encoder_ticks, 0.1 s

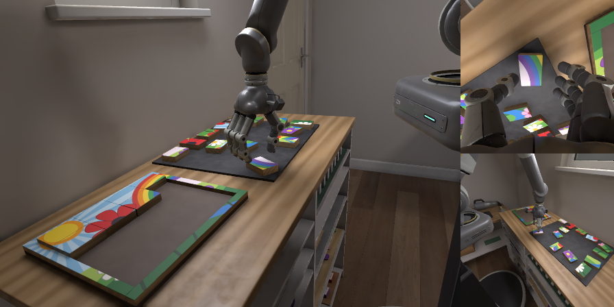R joints 26 30 -2 123 0 30 -76, 459 -199 75, 4 3 -100, 83 56 5, 73, tips 0 -49 176, 30 47 178, 0 47 178, -30 47 178. Torso joints 843. Base. Camera 448 625 385, 10 -93 -36, -99 -7 -8
2346,2389,2026,3452,2051,2384,1180,73,0,-49,176,30,47,178,0,47,178,-30,47,178,843,0,0,2048

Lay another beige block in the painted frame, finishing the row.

2357,2397,2026,3458,2040,2374,1158,73,0,-50,176,30,48,178,0,47,178,-30,48,178,843,0,0,2048
